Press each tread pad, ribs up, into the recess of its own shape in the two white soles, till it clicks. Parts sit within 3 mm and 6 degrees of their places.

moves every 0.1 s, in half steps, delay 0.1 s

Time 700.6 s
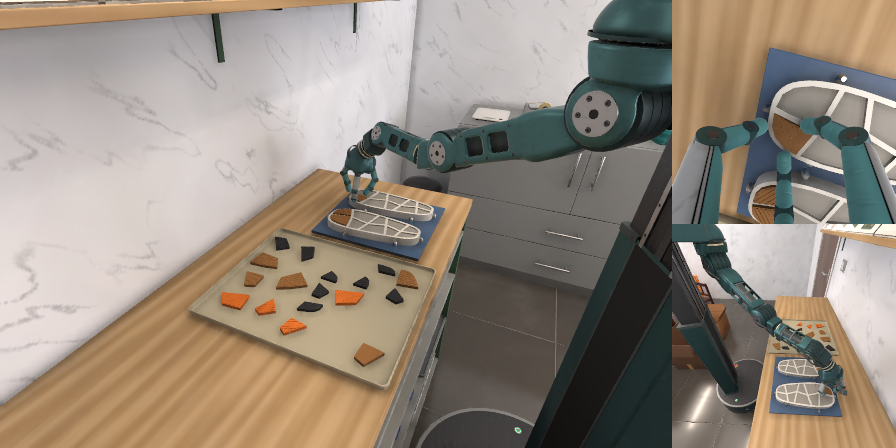C531 R522643535492598516574517435045t500469652i527515653m474515652e570579456

R510482522513500496500
R519492535521502492500
R515504526515502495500
R505512511507500497500
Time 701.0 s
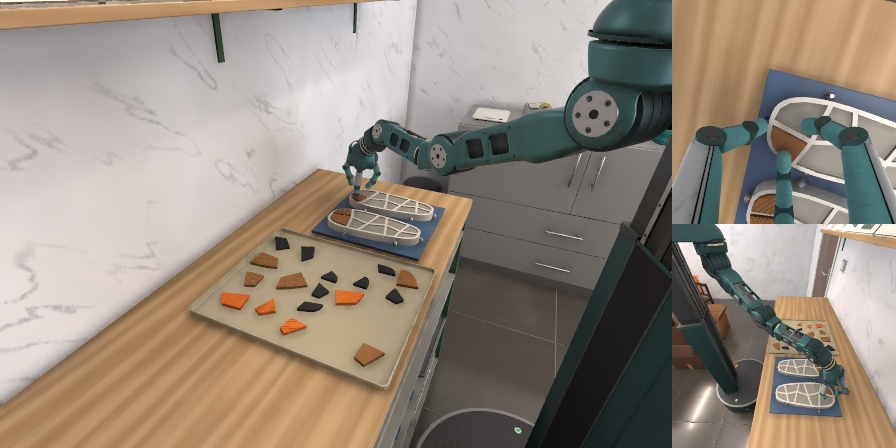C531 R525640540496596526574521436045t500469652i527515653m474515652e571580456

R499522498
R496528495
R497536495m498501501
R498538496m495503503
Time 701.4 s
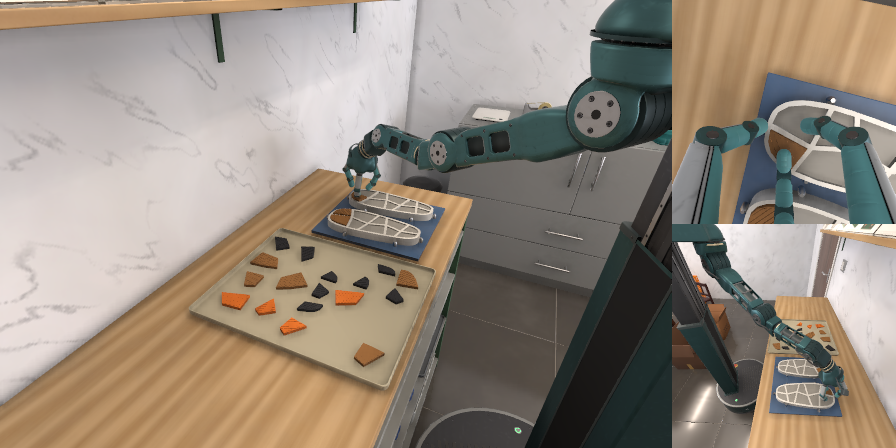C531 R525643540496596528574522437041t500469652i527515653m479512649e570579456

Rm491505505
R500530500m488507507
Rm486508508
Rm484509509
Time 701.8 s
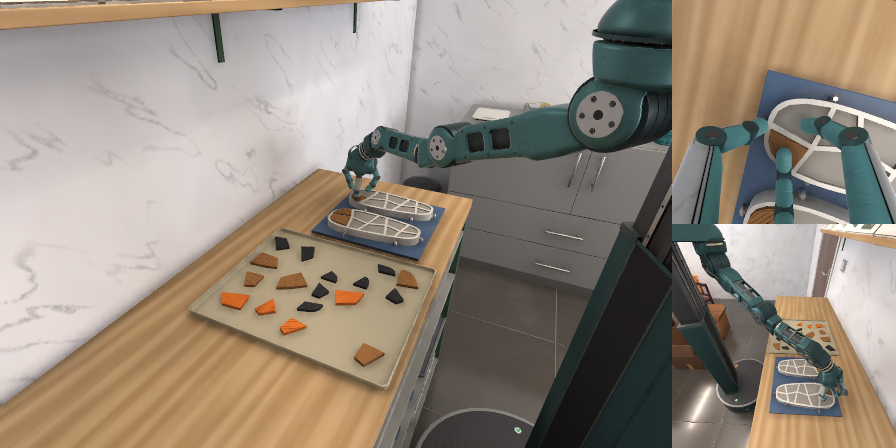C531 R525644540496596528574522437039t500469652i527515653m481511647e569576457

Rm483510509
R500524500m481511510
R499502498m480512510
R498478496497500499500t500497500i502501500m476514508
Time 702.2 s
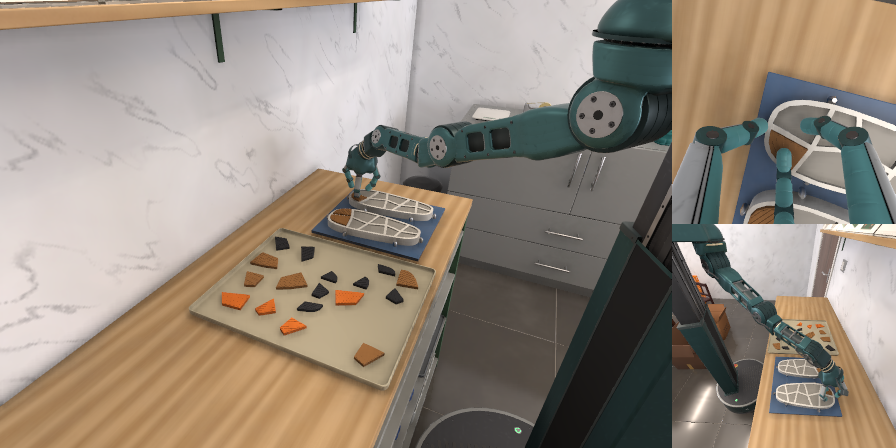C531 R525643541496596528574522437041t500469652i527515653m479512650e569576457

R501474484492498497500t500495500i504502500m475515504
R505476469488494494500m480511501
R508472452484492494500m496502498
R513470434478492495500m511494497
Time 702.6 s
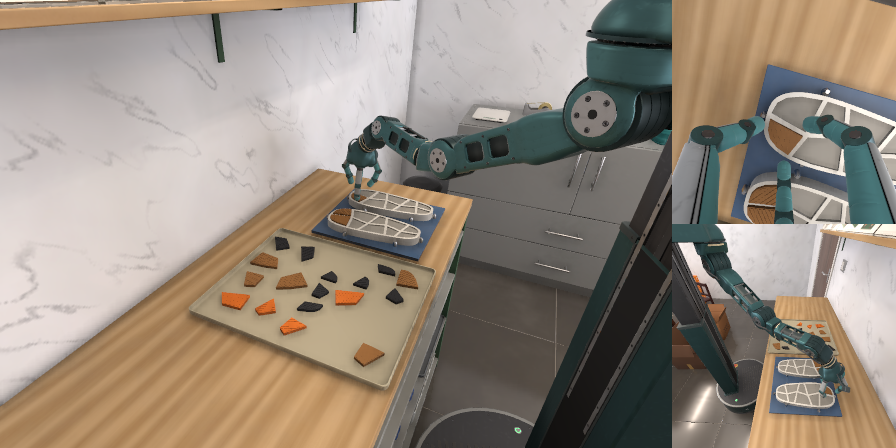C531 R525638536498598521577515438066t500465652i530517653m454527657e571582455

R516474423478492495500m515491496
R517480416479494497500
R518486409481494498500
R521488406483494497500
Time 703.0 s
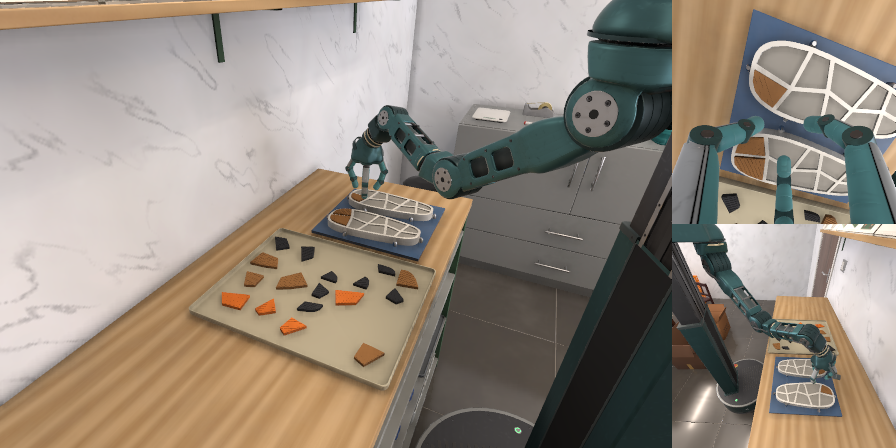C531 R529632519499600507580504440056t500464652i531518653m467519653e573591449

R523492400486496498500m501499500
R523494400488496499500
R525498399491494500500
R524498398494494501500
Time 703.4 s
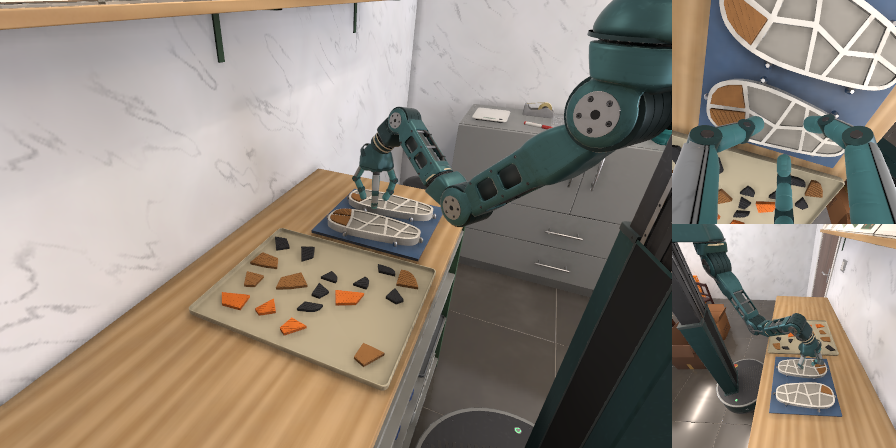C531 R534631497500600499582499443055t500464652i531518653m469518653e577602439

R525502395496494502500
R528504391499492503500
R529506390499490503500
R529510389499490503500
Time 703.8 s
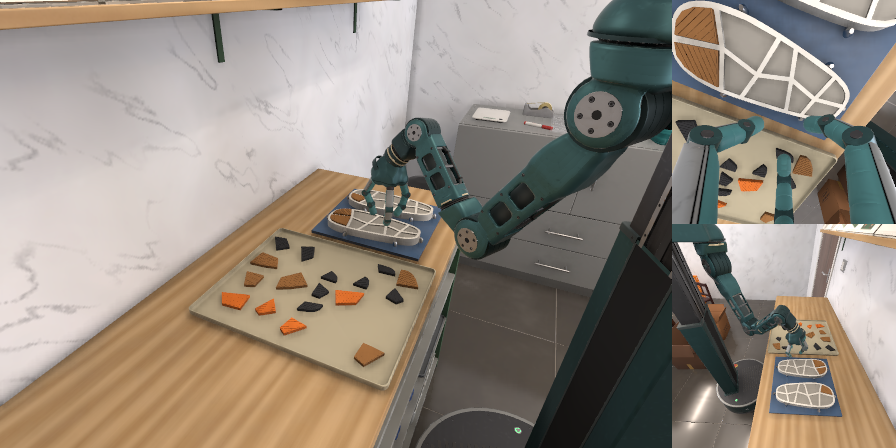C531 R540631474498600498585501448055t500464652i531518653m469518653e583613425

R529520389499486503500
R529528389500482500500
R527538398501480497500
R525542413503478496500
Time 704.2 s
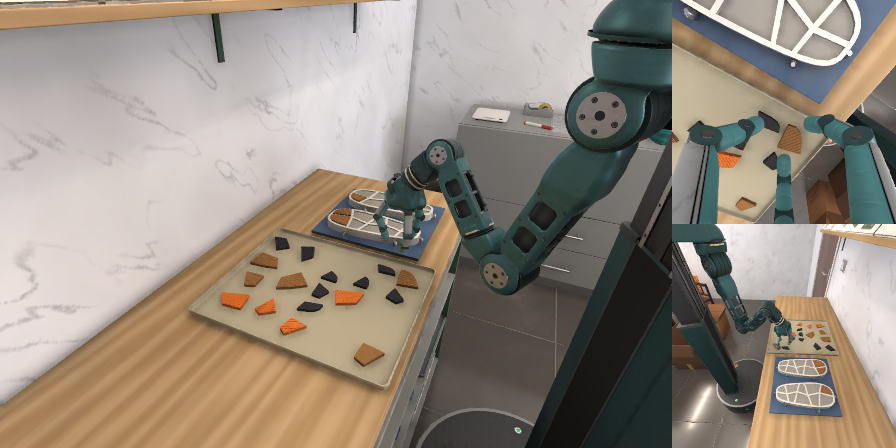C531 R546636451497600499591502458055t500464652i531518653m469518653e592622407

R519538433500480496500
R513530454498486496500
R508518474499492498500
R504508489
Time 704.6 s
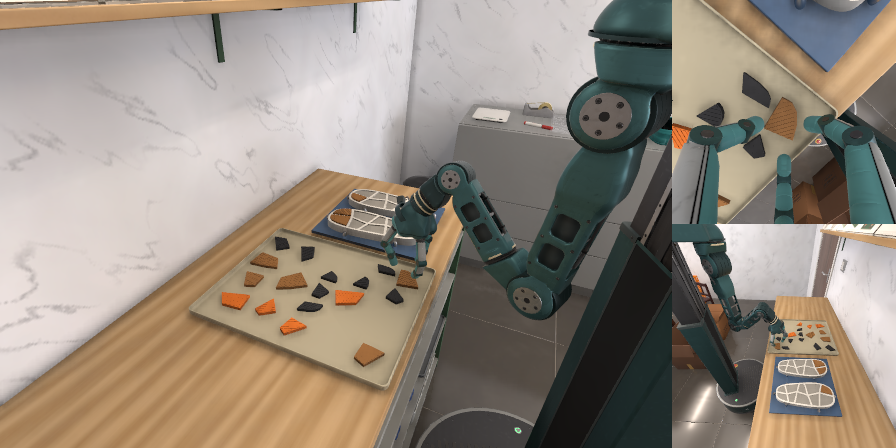C531 R550643438500600500595500469055t500464652i531518653m469518653e602624393

hold
hold
hold
R499518498
R497536499
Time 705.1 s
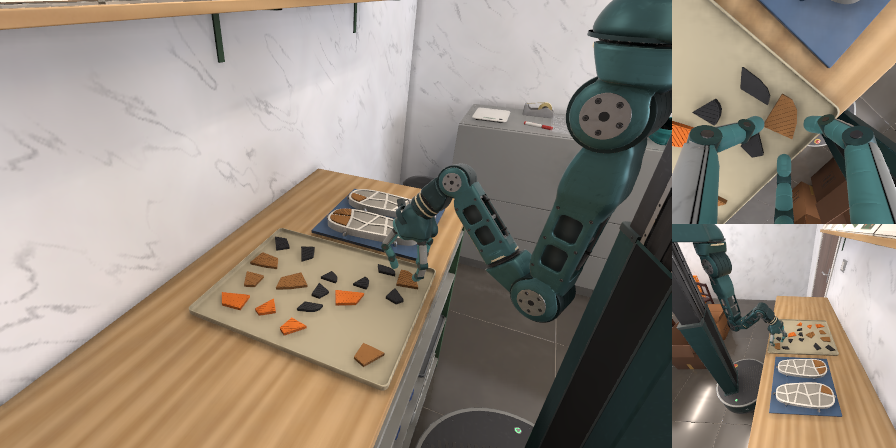C531 R550644437500600500595500470055t500464652i531518653m469518653e603624392

R499538498
R500530500
R500524500
R500518500
